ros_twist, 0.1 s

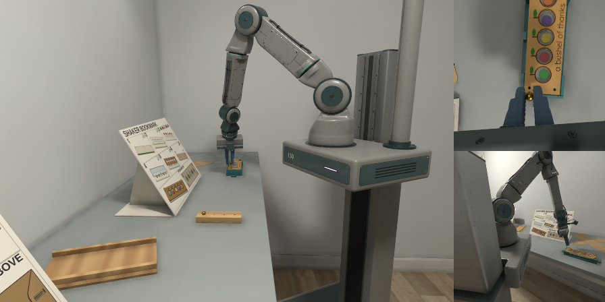R 279 -378 66, -9 -28 -96, -95 31 0, 10. Base. Camera 736 759 362, -36 -91 -20, -93 37 -3

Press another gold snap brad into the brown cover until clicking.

twist: {linear: {x: 0.000, y: 0.000, z: 0.000}, angular: {x: 0.00, y: 0.00, z: 0.00}}
gripper: {position: 0.000}
cmd_vel: {linear: {x: 0.000, y: 0.000}, angular: {z: 0.00}}
